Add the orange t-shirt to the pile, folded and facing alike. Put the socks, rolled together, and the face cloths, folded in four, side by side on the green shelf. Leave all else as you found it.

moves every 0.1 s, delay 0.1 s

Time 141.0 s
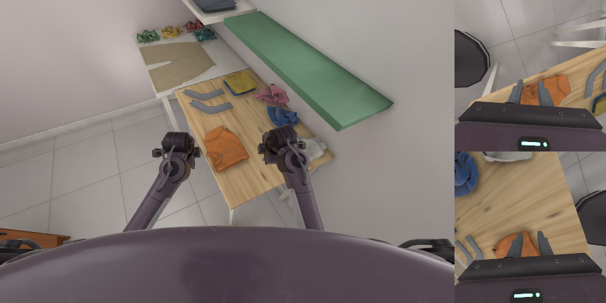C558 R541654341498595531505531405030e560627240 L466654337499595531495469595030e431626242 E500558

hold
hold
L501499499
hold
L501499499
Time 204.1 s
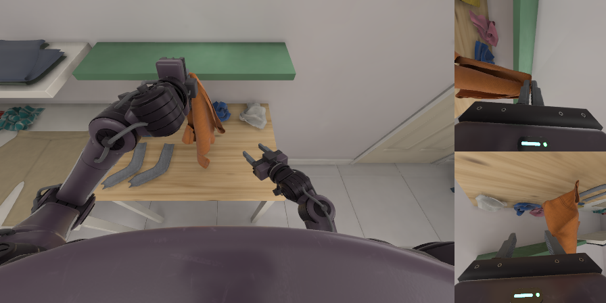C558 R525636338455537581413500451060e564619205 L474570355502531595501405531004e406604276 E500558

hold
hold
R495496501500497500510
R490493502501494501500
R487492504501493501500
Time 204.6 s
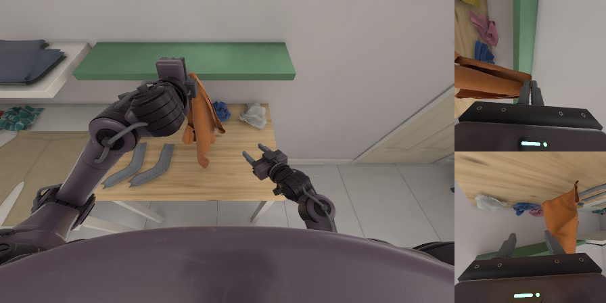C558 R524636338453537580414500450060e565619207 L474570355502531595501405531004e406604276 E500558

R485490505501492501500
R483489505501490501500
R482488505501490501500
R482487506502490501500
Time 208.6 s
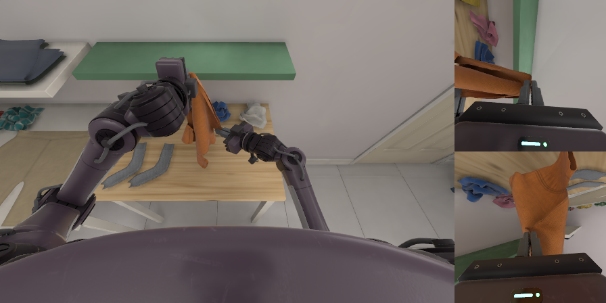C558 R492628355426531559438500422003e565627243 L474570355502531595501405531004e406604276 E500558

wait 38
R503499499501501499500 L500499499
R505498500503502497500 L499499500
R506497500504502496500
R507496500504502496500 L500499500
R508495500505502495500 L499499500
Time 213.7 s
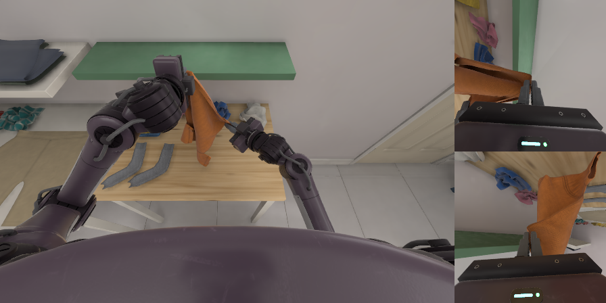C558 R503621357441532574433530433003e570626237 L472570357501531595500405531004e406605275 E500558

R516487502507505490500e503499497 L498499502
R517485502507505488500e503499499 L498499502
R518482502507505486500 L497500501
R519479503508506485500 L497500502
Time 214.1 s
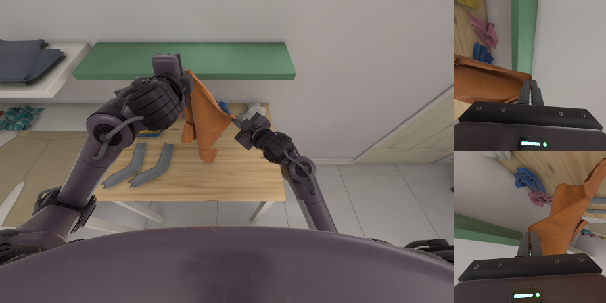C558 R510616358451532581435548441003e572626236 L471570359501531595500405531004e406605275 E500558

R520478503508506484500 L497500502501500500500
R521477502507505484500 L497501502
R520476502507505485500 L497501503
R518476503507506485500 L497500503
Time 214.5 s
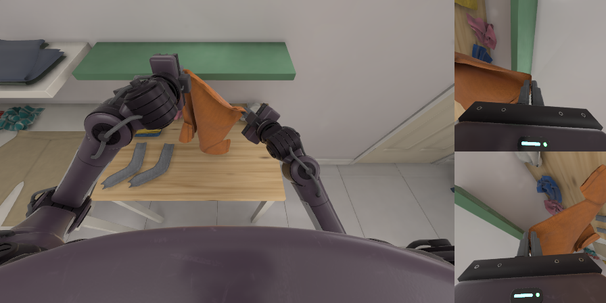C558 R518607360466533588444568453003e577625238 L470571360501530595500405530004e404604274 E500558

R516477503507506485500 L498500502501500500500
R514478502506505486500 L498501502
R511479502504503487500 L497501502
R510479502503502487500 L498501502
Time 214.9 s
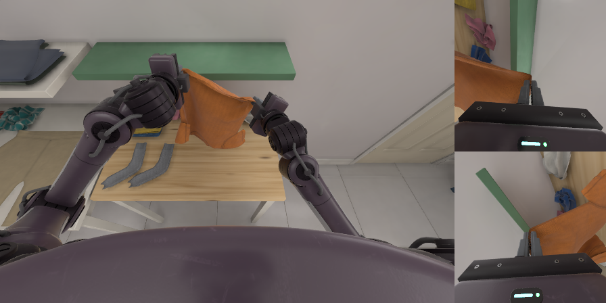C558 R525597361480530593458583464003e585622246 L468571362501529596500404529004e402602274 E500558

R510480502502502488500 L499500502501500500500
R509481502502502489500 L499500502
R507481502502502489500 L498501501
R506481502502502490500 L498501501
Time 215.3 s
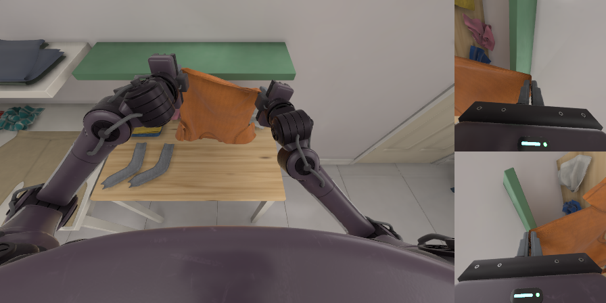C558 R529588362488530595473591468003e591617258 L468572363501529596500404529004e399600274 E500558

R506482502501502490500 L499501501
R505484501501501491500 L499501501501500500500
R503485501501501492500 L499501501
R501486500501501492500 L499501501
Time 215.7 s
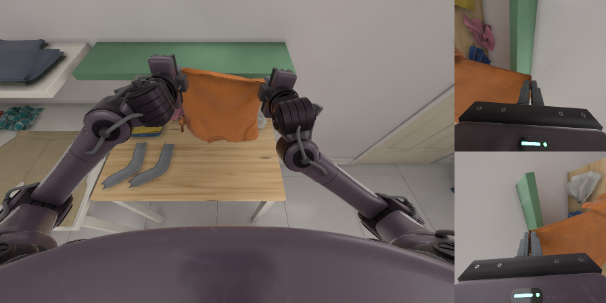C558 R532581364495529595487595470003e598607270 L467573364501528596500404528004e396597273 E500558

R502486500501501492500 L499500501
R502488500501501494500 L499500500
R501490499501501495500 L500500500
hold
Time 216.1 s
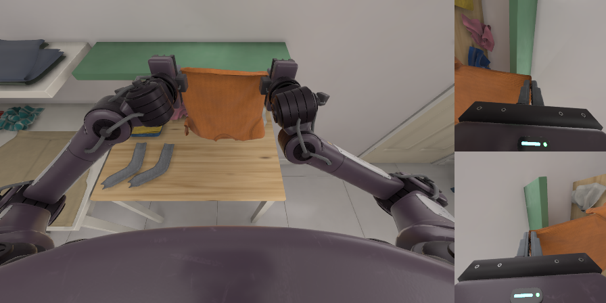C558 R533575365500528596497596472003e604596279 L467574365501528596500404528004e395596273 E500558

hold
R499500498500500500500 L500500498
hold
hold
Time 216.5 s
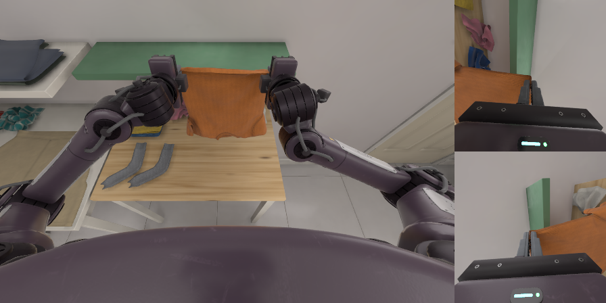C558 R533574365501528596500596472003e605592281 L467574365501528596500404528004e395595274 E500558

R500499498
hold
hold
hold
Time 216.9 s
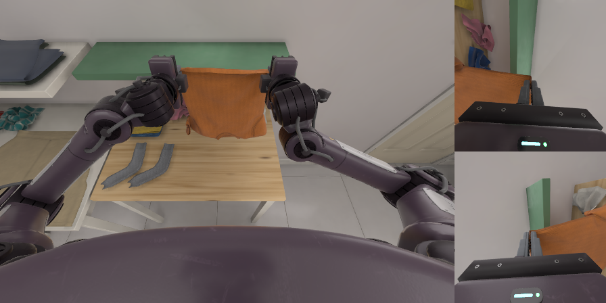C558 R533574365501528596500596472003e605592281 L467574365501528596500404528004e394595273 E500558

hold
hold
hold
hold
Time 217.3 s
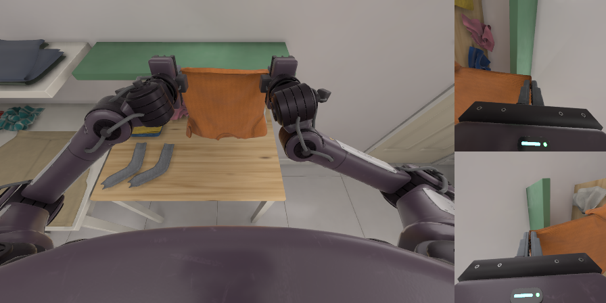C558 R533574365501528596500596472003e605592281 L467574365501528596500404528004e394595274 E500558

hold
hold
hold
hold
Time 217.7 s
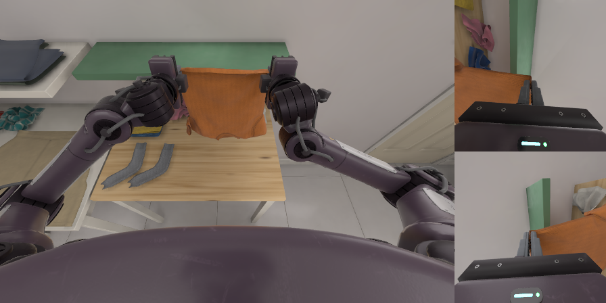C558 R533574365501528596500596472003e605592281 L467574365501528596500404528004e394595274 E500558

hold
hold
hold
hold
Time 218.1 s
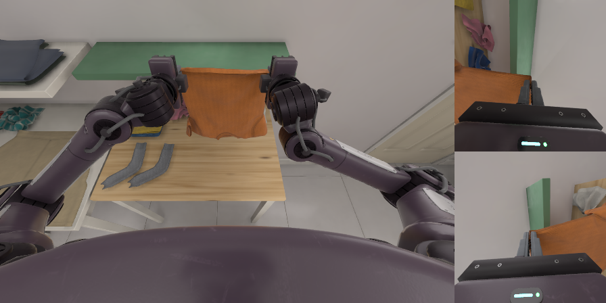C558 R533574365501528596500596472003e605592281 L467574365501528596500404528004e394595274 E500558

hold
hold
hold
hold
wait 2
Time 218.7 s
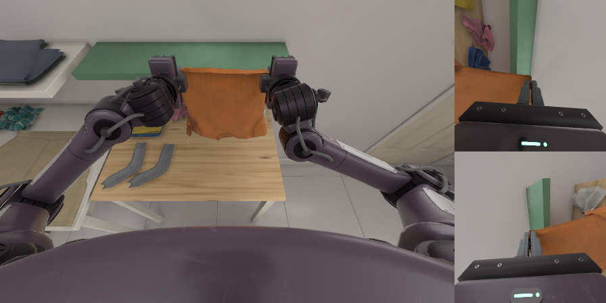C558 R533574365501528596500596472003e605592281 L467574365501528596500404528004e394595274 E500558

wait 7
B494502500
B481505500
B466509500
B456511501
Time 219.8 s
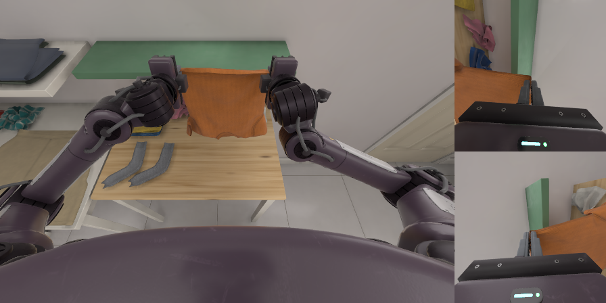C558 R533575364501529596499596471003e604592279 L466574365501529596501404529004e394595271 E500558

B454511501
B461510501
L500501505500500500500 B475507500
hold
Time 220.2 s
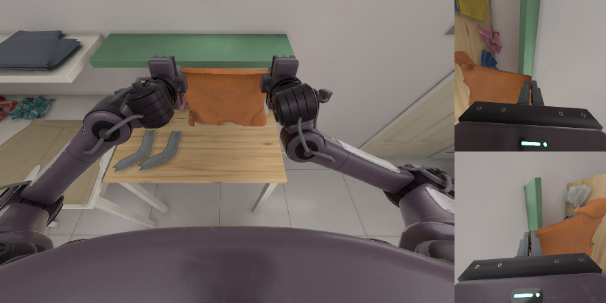C557 R534572365501527596500596473003e606592284 L467573365501527596500404527004e395595276 E500558

hold
hold
hold
hold
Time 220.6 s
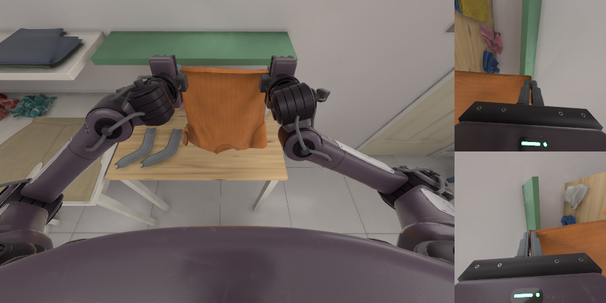C558 R533575365501529596499596471003e604593280 L467574366501528596500404528004e394594273 E500558

hold
hold
hold
hold
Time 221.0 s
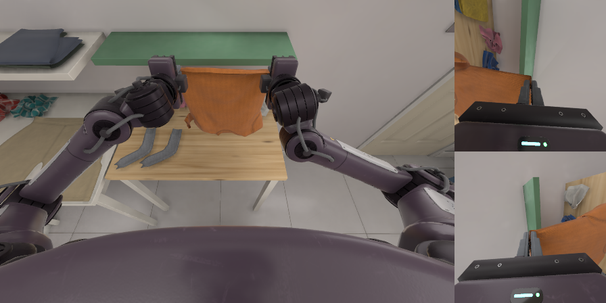C558 R533573365501528596500596472003e605592282 L467573365501527596500404527004e394595274 E500558

hold
hold
R499500502 L499499502
R497501509 L498501509
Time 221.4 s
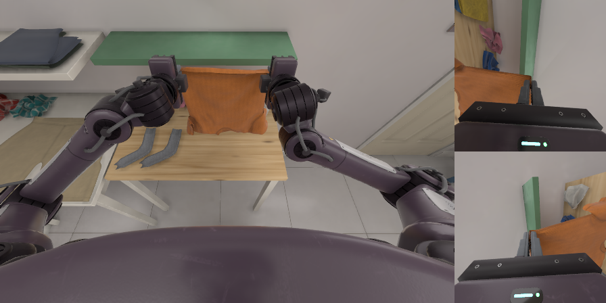C558 R533574365501528596499596472003e605592281 L467574365501528596500404528004e394595273 E500558

R496503515 L497503516
R496503518 L496503520
R496503520 L496503521
R496503522 L496503521
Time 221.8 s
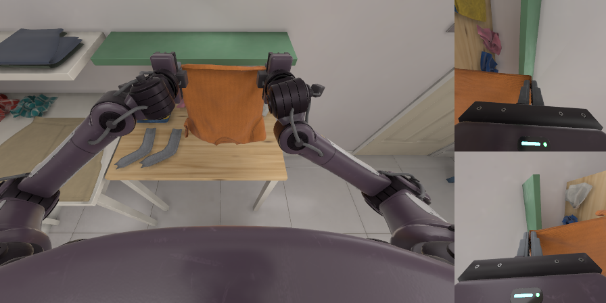C558 R532575372501528596500596472003e598600281 L465575372501528596500404528004e393592276 E500558

R496504523 L496503523
R496504524 L496504525
R495504526 L496504526
R495505527 L496504527
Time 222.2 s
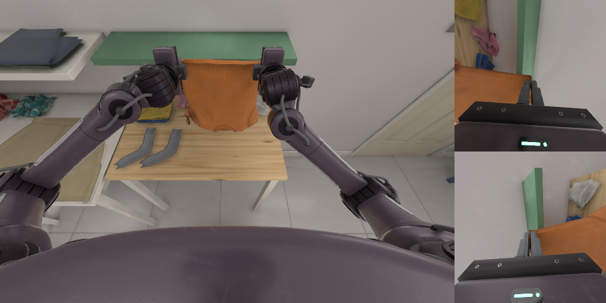C558 R530577383501528596500596472003e588606281 L464577383501528596500404528004e394589279 E500558

R495504526 L496505527
R495504526e478502508 L496504527
R496504526e479500509 L496503526
R496504525e482498510 L496504525
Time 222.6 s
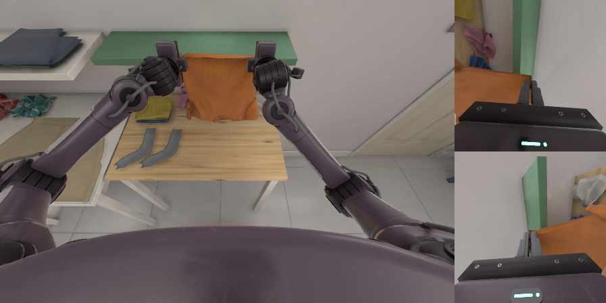C558 R528580395501528596499596472003e579608284 L462580396501528596500404528004e397588284 E500558

R497503523e484496511 L496504523
R496503522e485495510 L497503522
R497503520e486494510 L497502520
R498502518 L497503518
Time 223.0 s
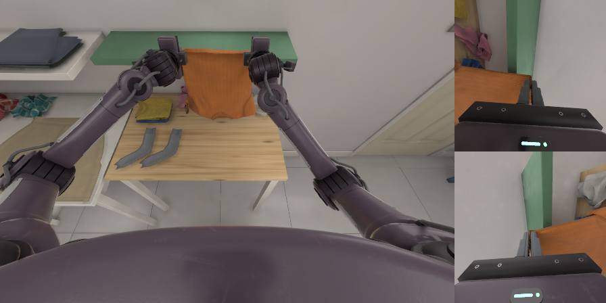C558 R526582406501528596500596472003e572606288 L460582407501528596500404528004e401587288 E500558

R498502515 L497502515
R498501512 L499502512
R499500505 L500500506
R501499500
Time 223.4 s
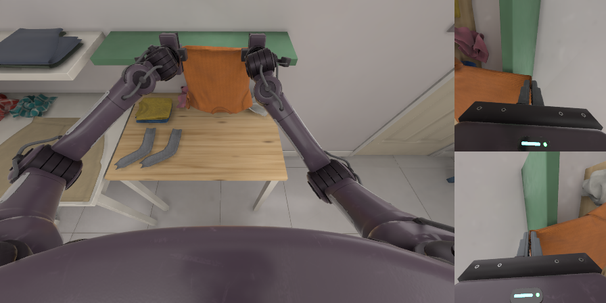C558 R525583414501528596500596472003e568604291 L458583415501528596500404528004e404586291 E500558

hold
hold
hold
hold
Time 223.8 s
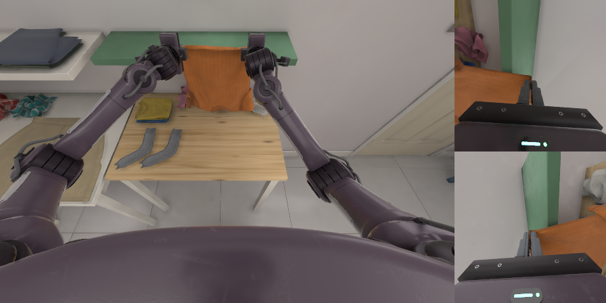C558 R525583414501528596500596472003e568604292 L458583415501528596500404528004e404586291 E500558

R501499499
hold
hold
hold
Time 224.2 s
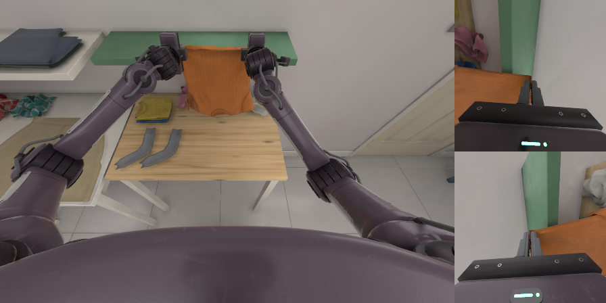C558 R525583415501528596500596472003e568604291 L458583415501528596500404528004e405586291 E500558

R502505497 L500505498
R502512496 L501512497
R503516495 L502515495500501500500
R503515494501501500500 L502515493
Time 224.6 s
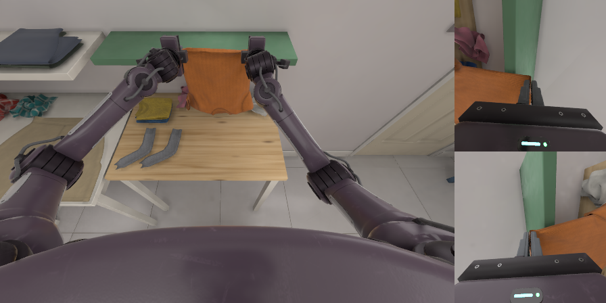C558 R525586414501528596500596472003e569605290 L458586415501528596500404528004e404587291 E500558

R505514492500501500500 L504515491
R507514489499500500500 L507514489499500500500
R511514485499500500500 L510513485
R513514483498500500500 L512514483498500500500
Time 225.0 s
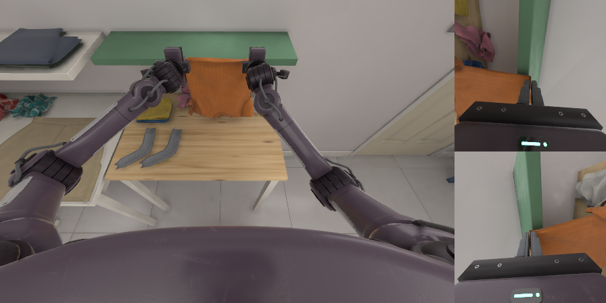C558 R527593411502528596500596472003e572608287 L460593412502528596500404528004e403589288 E500558

R513515482498500500500 L513515481498500501500
R512516481498500500500 L512515481498500501500
R512517480497500500500 L511518480497499500500
R510518480497500500500 L510518480497499500500
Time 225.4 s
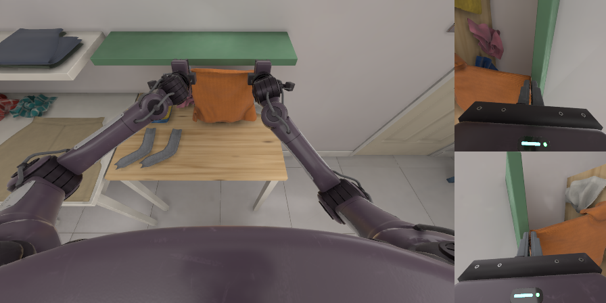C558 R532600404502531595499595469003e577612279 L465600404502531595501405531004e402591286 E500558

R510520479497500500500 L510519479497500500500
R510520478496500500500 L509520478496500500500
R508521477496500500500e506508481 L508521477496500500500
R507521477497500500500 L506521477497500500500
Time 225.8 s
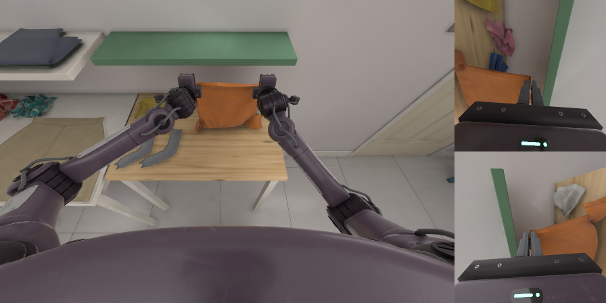C558 R536609395501536593499593464003e582615271 L469609396502537593501407537004e401593283 E500558

R505522476496500500500 L505522476496500500500
R503522476496500500500 L504523476496500500500
R502523476496500500500 L502523476496500500500
R502524476496500500500 L502523475496500500500
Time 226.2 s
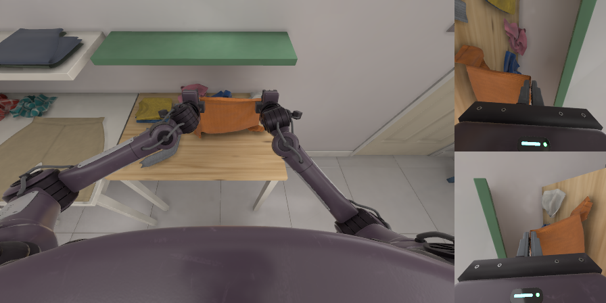C558 R538619385501542591499591458003e586618262 L472619386502542591501409542004e399595280 E500558

R502524475496500500500 L502524475496500501500
R502524475496500500500 L501525475496500501500
R502524475495501500500 L501524475496500500500
R501524475495501500500 L502524475495500500500
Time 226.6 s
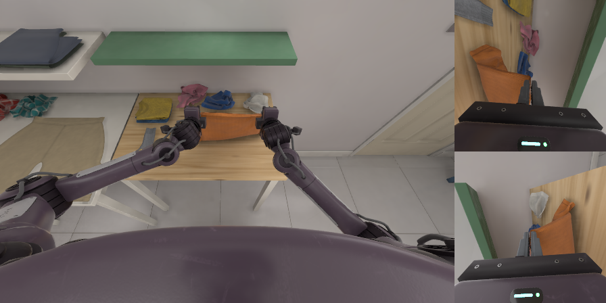C558 R539630374501547588499588453003e590618254 L472630375501547588501412547004e397596277 E500558

R501524475496500500500 L501525475495500500500
R500524475496500500500 L500524475496500500500
R500524476496500500500 L500523475496500500500
R501524476496500500500 L501524476496500500500
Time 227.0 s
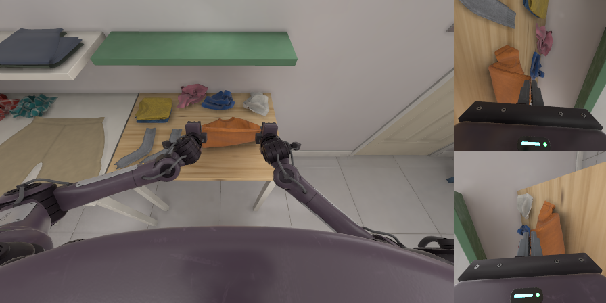C558 R539641364501553585499585447003e593618247 L472641365502553585501415553003e396597273 E500558

R500523476495500500500 L500524476496500500500
R500523477495500500500 L500523477495499501500e500501497
R500523478495500500500e500500486 L500522477495499501500
R500522478496500500500 L500521478496500500500
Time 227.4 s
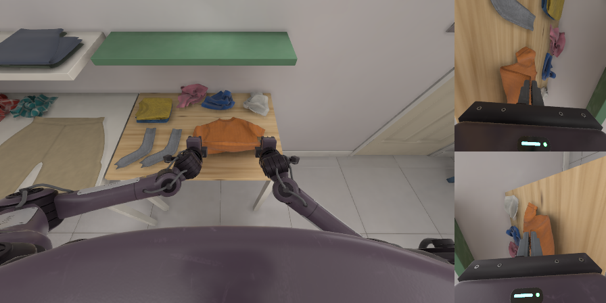C558 R539652354501559581499581441003e595617241 L472652354501559581501419559003e395598271 E500558

R499521478496500500500 L500522478496500500500
R500520479496500500500 L499520479496500500500
R500520480496500500500 L500520480496500500500
R500519481496500500500 L500519481496500500500
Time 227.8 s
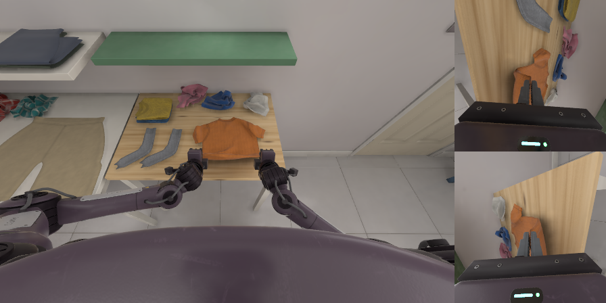C558 R539661345501564577499577436003e595617235 L472661345501564577501423564003e395599269 E500558

R500518481496500500500 L500518481496500500500
R500517482496500500500 L500517481496500500500
R500516483496500500500 L500515483496500500500
R500514484497500500500 L500514483497500500500
